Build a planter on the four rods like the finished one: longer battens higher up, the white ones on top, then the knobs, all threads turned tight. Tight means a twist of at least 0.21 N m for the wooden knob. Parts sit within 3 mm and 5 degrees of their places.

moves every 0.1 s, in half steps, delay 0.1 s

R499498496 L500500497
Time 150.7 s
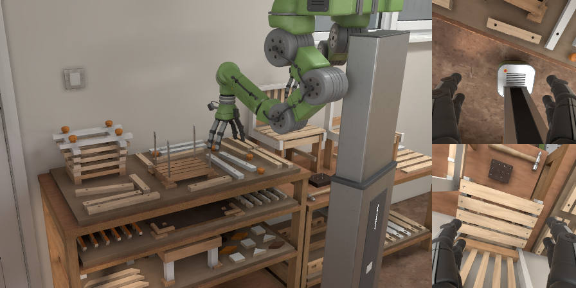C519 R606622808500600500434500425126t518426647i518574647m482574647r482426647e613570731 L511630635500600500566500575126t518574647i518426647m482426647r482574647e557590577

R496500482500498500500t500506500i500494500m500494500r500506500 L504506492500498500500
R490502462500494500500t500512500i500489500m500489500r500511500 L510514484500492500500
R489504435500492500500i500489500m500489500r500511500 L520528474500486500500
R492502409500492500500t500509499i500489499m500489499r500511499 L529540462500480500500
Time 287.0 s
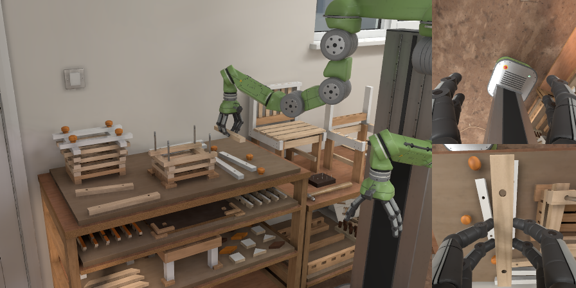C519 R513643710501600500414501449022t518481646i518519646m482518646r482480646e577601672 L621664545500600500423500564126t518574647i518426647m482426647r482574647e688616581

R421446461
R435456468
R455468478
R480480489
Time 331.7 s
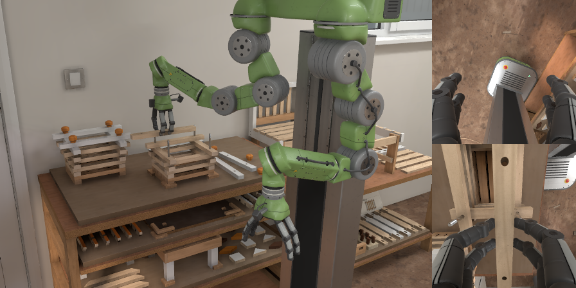C519 R447630668500600500550500414022t519482646i518520646m482519646r482481646e511590632 L539664515500600500422500563126t518574647i518426647m482426647r482574647e605616552

B479510499
B466517498
B456521497
B450524497
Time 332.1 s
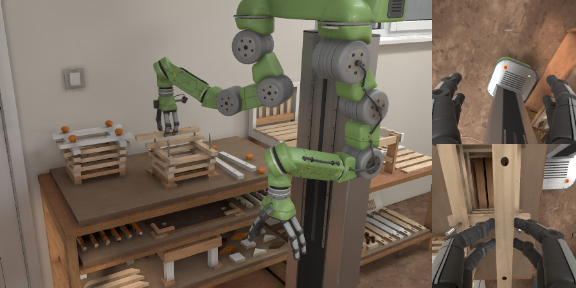C519 R452631668501600500550499414022t519482646i518520646m482519646r482481646e521589632 L543665516501600500422501563126t518574647i518426647m482426647r482574647e614616553

B449525497
B455522497
B465517498
B478511499
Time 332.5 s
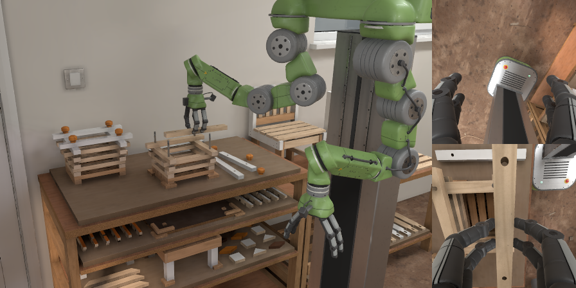C519 R482629672500600500549500413022t519482646i518520646m482519646r482481646e544590635 L572664519499600500423500564126t518574647i518426647m482426647r482574647e637616554

hold
hold
hold
R498502502
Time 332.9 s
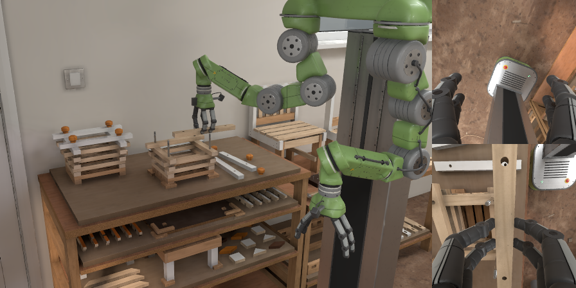C519 R487629672500600500549500413022t519482646i518520646m482519646r482481646e550590636 L577665519500600500423500564126t518574647i518426647m482426647r482574647e642616554

hold
hold
hold
hold
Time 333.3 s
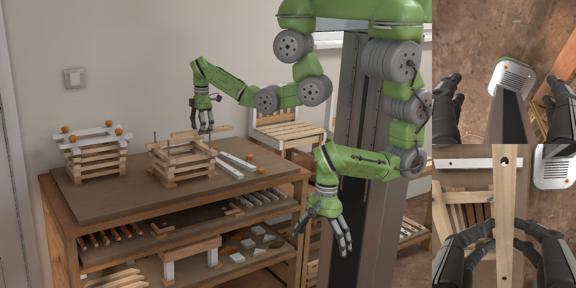C519 R487630673500600500549500413022t519482646i518520646m482519646r482481646e550590636 L576664519500600500423500564126t518574647i518426647m482426647r482574647e643616555

hold
hold
R494502492500498500500
R493504486
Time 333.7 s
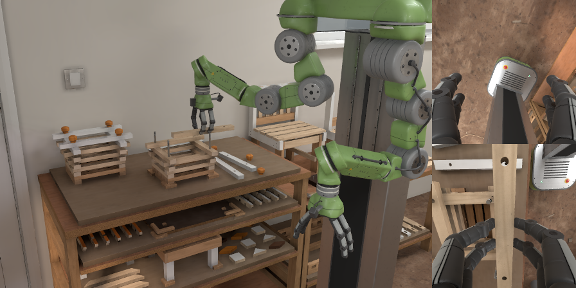C519 R487630673500600500549500413022t519482646i518520646m482519646r482481646e550590636 L576664519500600500423500564126t518574647i518426647m482426647r482574647e643616555

R498502488500498500500
hold
hold
hold
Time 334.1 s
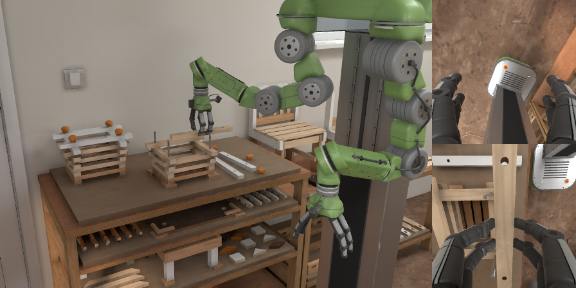C519 R486631671501600500550500414022t519482646i518520646m482519646r482481646e550590635 L576664519500600500423500564126t518574647i518426647m482426647r482574647e643616555

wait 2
R478500501
R456502504502498500500
R446502506502496500500
R450502506502496500500
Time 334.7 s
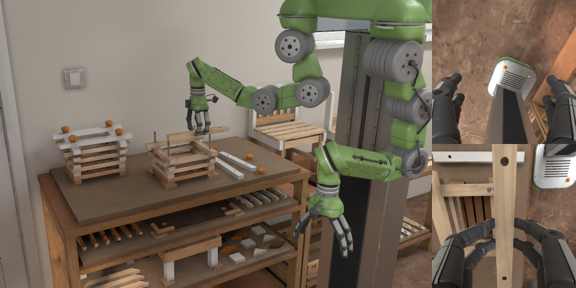C519 R481631671501600500551500414022t519482646i518520646m482519646r482481646e546590637 L576664519500600500423500564126t518574647i518426647m482426647r482574647e643616555

R466502503
R482502501
R494504498
R502508498
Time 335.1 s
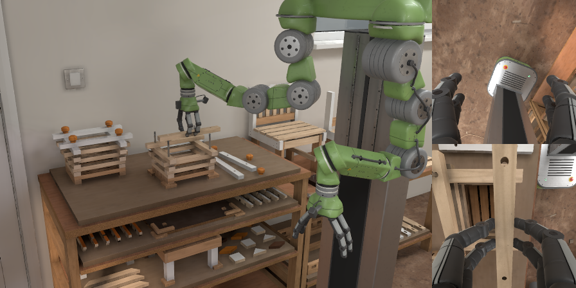C519 R473632672502600501552500415022t519482646i518520646m482519646r482481646e539590639 L576664519500600500423500564126t518574647i518426647m482426647r482574647e643616555

R504510500
R504512500
R502512500
R502512500
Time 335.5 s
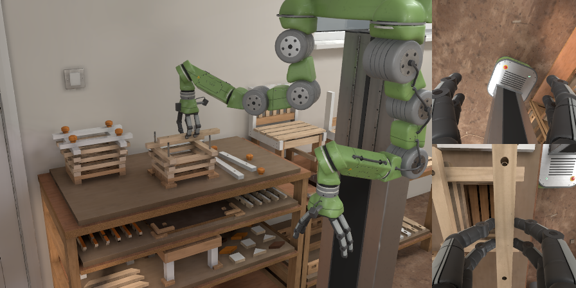C519 R473635672501600501552500415022t519482646i518520646m482519646r482481646e539592639 L576664519500600500423500564126t518574647i518426647m482426647r482574647e643616555

hold
R502500498
hold
hold
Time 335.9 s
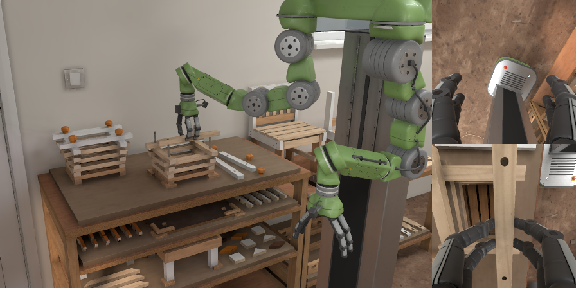C519 R472637672501600501552500415022t519482646i518520646m482519646r482481646e539593639 L576664519500600500423500564126t518574647i518426647m482426647r482574647e643616555

hold
hold
hold
R502498498
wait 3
R502512498
R502528498
R502536500
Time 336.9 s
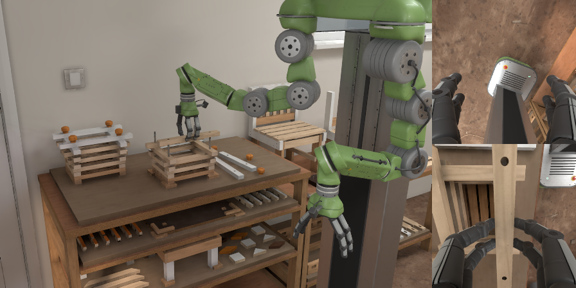C519 R472637672501600501552500415022t519482646i518520646m482519646r482481646e540593639 L576664519500600500423500564126t518574647i518426647m482426647r482574647e643616555

R502540498
R500540498500500500500
R502536498
R502528498
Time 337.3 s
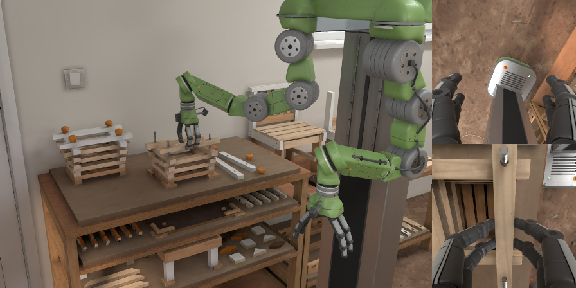C519 R473645672501600501552500415022t519482646i518520646m482519646r482481646e540598639 L576664519500600500423500564126t518574647i518426647m482426647r482574647e643616555

R502520500
hold
Rt499519492i500472487m500472487
hold
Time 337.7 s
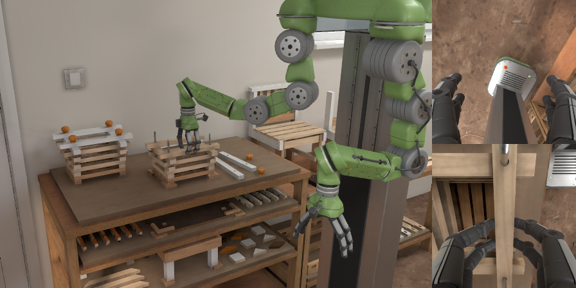C519 R472651672501600501552500415022t519482646i518520646m482519646r482481646e541600639 L576664519500600500423500564126t518574647i518426647m482426647r482574647e643616555

R502498498
Rt500514494i500478491m500478491r500521491
Rt500505499i500492498m500492498r500508498
Rt500499500i500501500m500501500r500499500
Rt500499500m500501500r500499500
Rt500499500i500502500m500502500r500499500
Rt500498500i500502500m500502500r500499500
R502500500t500495500i500505500m500505500r500496500
Rt500494500i500505500r500494500
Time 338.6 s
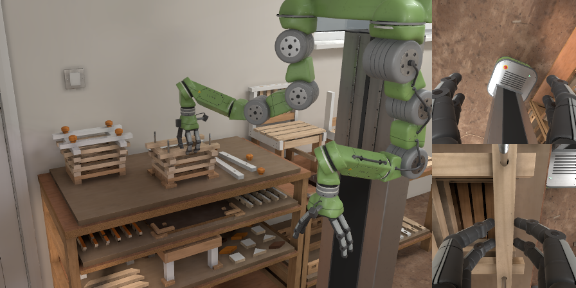C519 R472651672501600501552500415027t518479647i518523646m482522646r482479646e541600638 L576664519500600500423500564126t518574647i518426647m482426647r482574647e643616555

Ri500503500r500496500
hold
R502494500
R502476500
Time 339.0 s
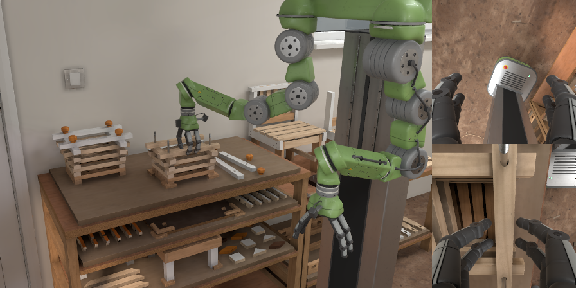C519 R473651672501600501552500415037t518473647i518527646m482526646r482474646e541600639 L576664519500600500423500564126t518574647i518426647m482426647r482574647e643616555

R506456502500502500500
R514444509500510500500
R525440519500518500500
R535448529500526500500
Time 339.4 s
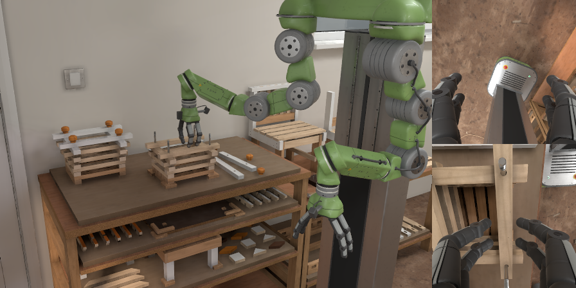C519 R474643673501600501550500413037t518473647i518527646m482526646r482474646e541597639 L576664519500600500423500564126t518574647i518426647m482426647r482574647e643616555

R543460536500532500500
R545470540500534500500
R546476542500536500500
R545480540500536500500
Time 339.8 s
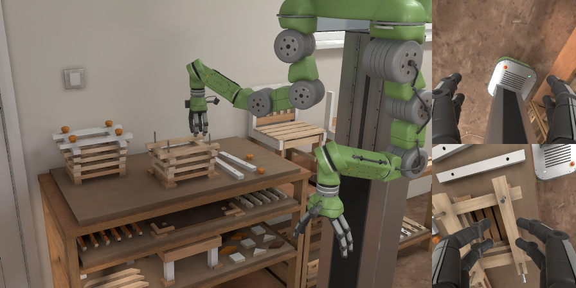C519 R483633682500600501526501403037t518473647i518527646m482526646r482474646e544593640 L576664519500600500423500564126t518574647i518426647m482426647r482574647e643616555

R547486538500536498500
R547494540500536498500
R545502540500534500500
R547512540500534500500
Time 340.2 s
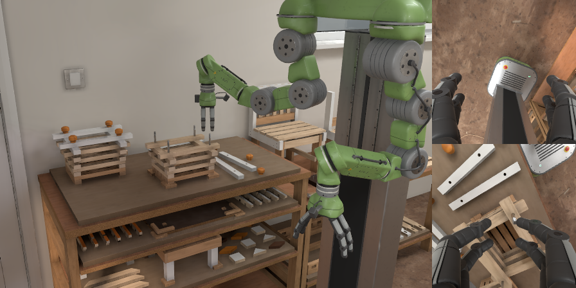C519 R492631689501600500502500400037t518473647i518527646m482526646r482474646e548592642 L576664519500600500423500564126t518574647i518426647m482426647r482574647e643616555

R547522540500536500500
R545532540502536500500
R545540540502534500500
R545548540500534500500
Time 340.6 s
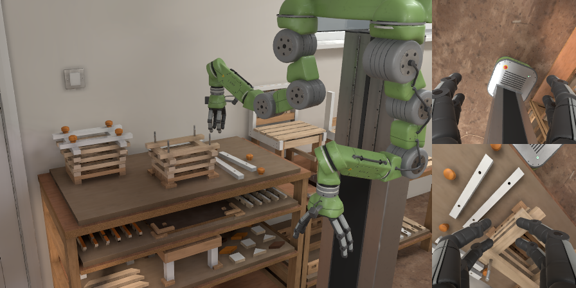C519 R502636698500600500476500403037t518473647i518527646m482526646r482474646e551597644 L576664519500600500423500564126t518574647i518426647m482426647r482574647e643616555

R545552538500536500500
R545552538502536500500
R547552540502536500500
R547552540500536500500
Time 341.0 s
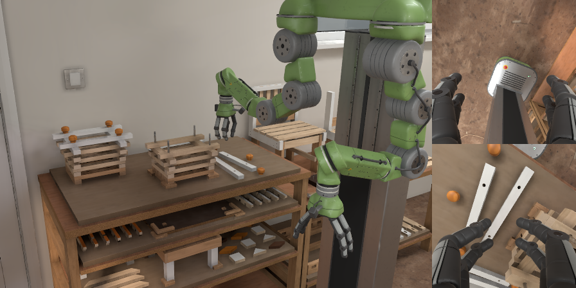C519 R512648709500600500448500414037t518473647i518527646m482526646r482474646e553604646 L576664519500600500423500564126t518574647i518426647m482426647r482574647e643616555

R545554538500534500500
R545554538502534500500
R545550538502534500500
R537540531502528500500
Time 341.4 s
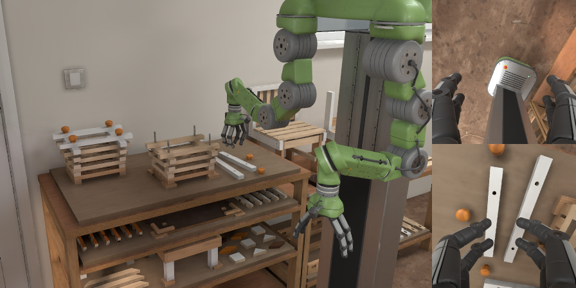C519 R521659716500600499430499429037t518473647i518527646m482526646r482474646e555609649 L576664519500600500423500564126t518574647i518426647m482426647r482574647e643616555

R525528521502520500500
R514514509
hold
hold
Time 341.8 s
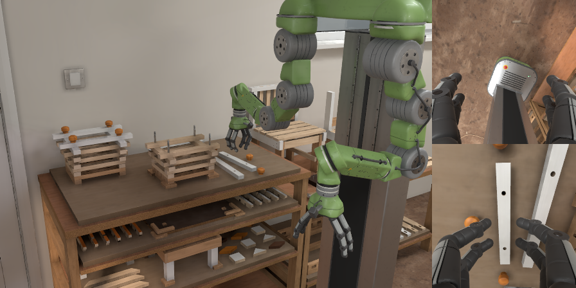C519 R527666722500600500420500440037t518473647i518527646m482526646r482474646e557611651 L576664519500600500423500564126t518574647i518426647m482426647r482574647e643616555

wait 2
R500498498
hold
R498498498
hold
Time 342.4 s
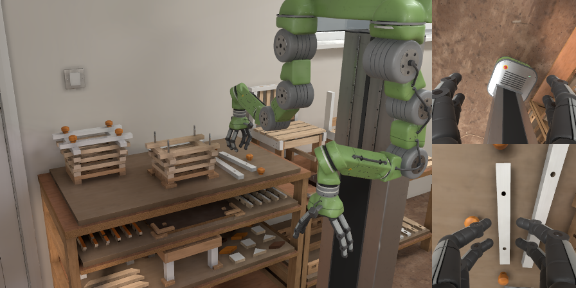C519 R527666722500600500420500440037t518473647i518527646m482526646r482474646e557611651 L576664519500600500423500564126t518574647i518426647m482426647r482574647e643616555

hold
hold
R500520500
R498544500
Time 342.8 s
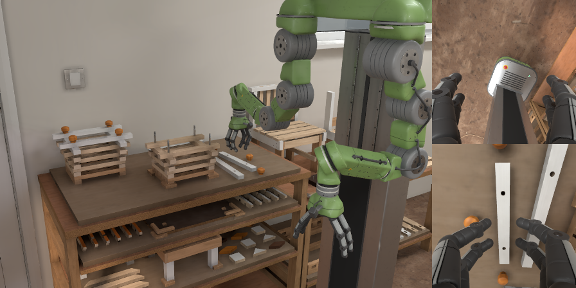C519 R526666722500600500420500440037t518473647i518527646m482526646r482474646e556611651 L576664519500600500423500564126t518574647i518426647m482426647r482574647e643616555

R498558500
R498562502
R500550500
R500532500
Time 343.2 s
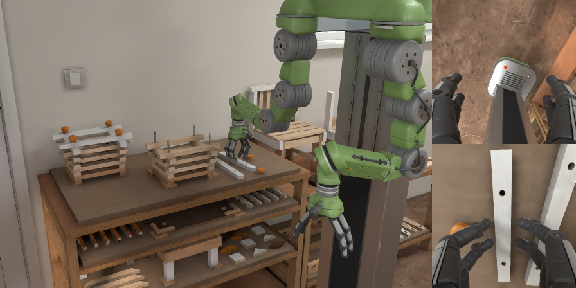C519 R526679722500600500420500440037t518473647i518527646m482526646r482474646e556614651 L576664519500600500423500564126t518574647i518426647m482426647r482574647e643616555

R502514498
Re500488502
hold
hold
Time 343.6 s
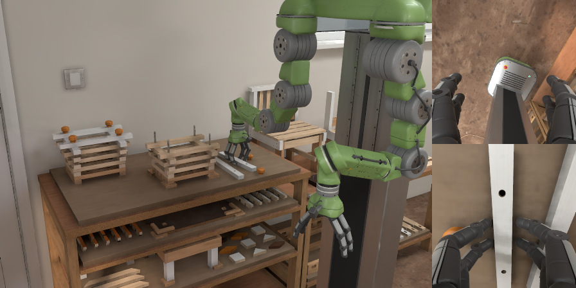C519 R526682722500600500420500440037t518473647i518527646m482526646r482474646e556614651 L576664519500600500423500564126t518574647i518426647m482426647r482574647e643616555

Rt500503500i500498500m500498500r500502500
Rt500505500i500496500m500495500r500504500
Rt500505500
Rt500505500i500496500m500495500r500504500
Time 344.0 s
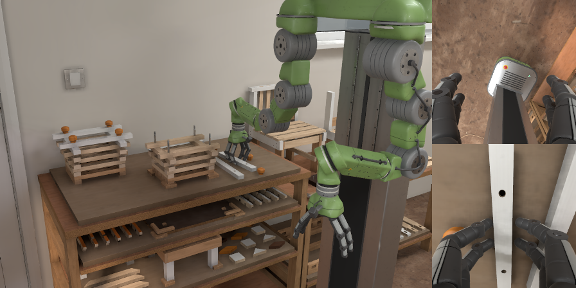C519 R526682722500600500420500440032t518477647i518525646m482524646r482476646e556614651 L576664519500600500423500564126t518574647i518426647m482426647r482574647e643616555

Rt500505500i500496500m500495500r500504500
Rt500505500i500496500m500495500r500504500
Rt500501500i500496500m500501500r500505500
Rt500507497i500490497m500490496r500510497
